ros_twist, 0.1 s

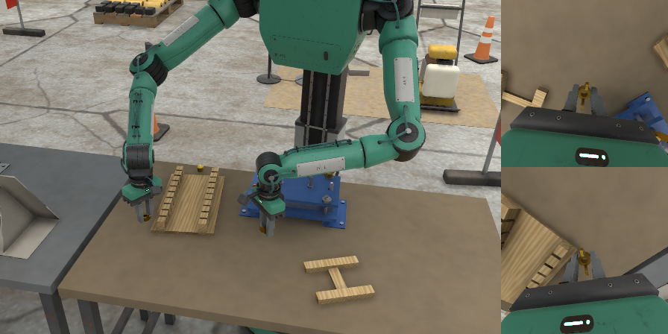R 655 -297 934, 2 0 -100, 95 -30 2, 23. L 561 66 946, 1 0 -100, -58 -81 0, 23. Base. Camera 1626 507 1879, -77 -36 -53, -43 90 1

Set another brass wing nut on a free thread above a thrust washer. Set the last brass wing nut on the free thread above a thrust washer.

right_twist: {linear: {x: -0.219, y: 0.136, z: 0.068}, angular: {x: -0.01, y: -0.01, z: 0.73}}
right_gripper: {position: 0.000}
left_twist: {linear: {x: -0.228, y: 0.120, z: 0.075}, angular: {x: 0.00, y: 0.01, z: 0.81}}
left_gripper: {position: 0.000}
cmd_vel: {linear: {x: 0.000, y: 0.000}, angular: {z: 0.00}}
